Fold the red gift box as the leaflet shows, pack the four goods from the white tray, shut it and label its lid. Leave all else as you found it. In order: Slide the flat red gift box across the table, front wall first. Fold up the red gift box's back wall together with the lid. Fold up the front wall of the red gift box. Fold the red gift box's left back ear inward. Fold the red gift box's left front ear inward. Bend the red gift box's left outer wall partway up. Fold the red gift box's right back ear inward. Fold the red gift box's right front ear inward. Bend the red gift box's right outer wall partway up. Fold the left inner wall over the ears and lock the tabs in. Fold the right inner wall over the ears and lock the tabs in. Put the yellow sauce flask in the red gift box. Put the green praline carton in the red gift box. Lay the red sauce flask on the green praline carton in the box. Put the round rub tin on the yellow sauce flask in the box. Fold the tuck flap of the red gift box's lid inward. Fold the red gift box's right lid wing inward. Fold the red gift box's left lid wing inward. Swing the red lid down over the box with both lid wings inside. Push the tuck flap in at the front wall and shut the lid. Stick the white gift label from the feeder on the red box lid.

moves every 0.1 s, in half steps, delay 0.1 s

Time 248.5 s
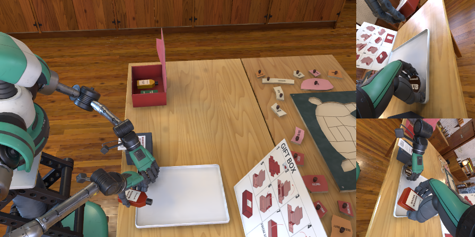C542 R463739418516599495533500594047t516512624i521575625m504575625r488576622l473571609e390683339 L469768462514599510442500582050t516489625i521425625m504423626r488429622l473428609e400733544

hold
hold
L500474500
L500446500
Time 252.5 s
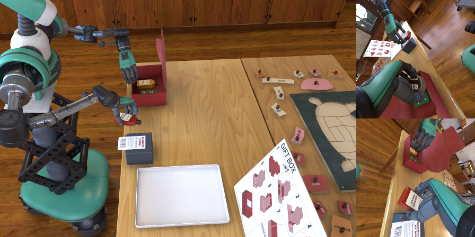C542 R445739524516599494536500593047t516512625i521574626m504575626r488576621l473571609e369683450 L441739598517598502488500599050t515489625i520425626m504423626r487429621l473428609e379720680

B499544498
B500539498
B500533499
B500527499
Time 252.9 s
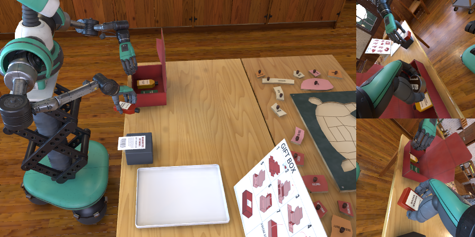C542 R442739540516599494536500593047t516512625i521574626m504575626r488576621l473571609e366683463 L439739614517598502488500599050t515489625i520425626m504423626r487429621l473428609e378720693

B500520499
B500513499
B500506500
hold
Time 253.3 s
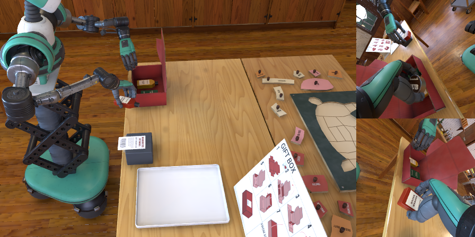C542 R441739549516599494537500593047t516512625i521574626m504575626r488576621l473571609e365683472 L438739623517598502488500599050t515489625i520425626m504423626r487429621l473428609e377720702

hold
L546504498
L589510499500502500500t500487499
L598532497
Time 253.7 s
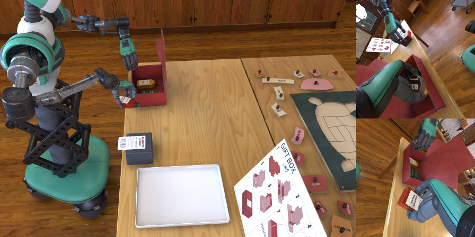C542 R441739549516599494537500593047t516512625i521574626m504575626r488576621l473571609e365683472 L445739622517598502488500599050t515489625i520425626m504423626r487429621l473428609e382720698

L579556496500502500500
L546574498
L514580499
L500568500
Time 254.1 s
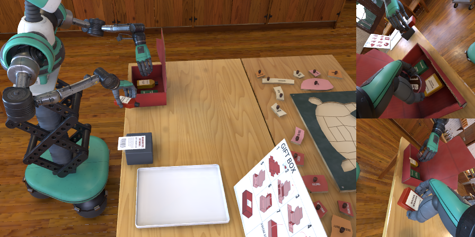C542 R441739549516599494537500593047t516512625i521574626m504575626r488576621l473571609e365683473 L459752622516599502490500599050t515489625i520425626m504423626r487429621l473428609e384723692

L497548500
L500530500
L500518500
Rm500495499r500499500 L500508500
